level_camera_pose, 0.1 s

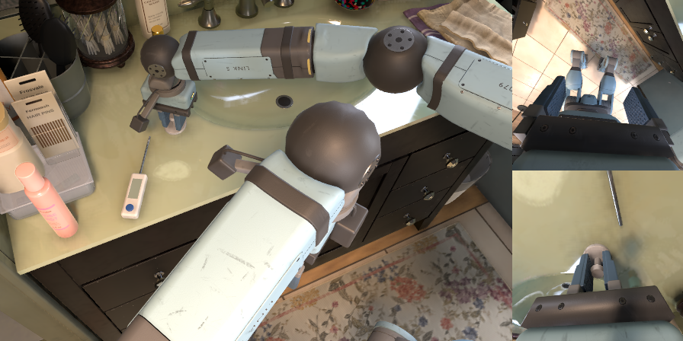R -149 751 613, 0 100 0, -97 0 26, 18. L 72 476 219, 0 100 0, 54 0 84, 94. Camera 1709, 3 84 54, 100 -3 0
R463688403500600500403500526018 L518619305500600500554500584094

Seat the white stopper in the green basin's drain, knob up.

R463688403500600500403500526013
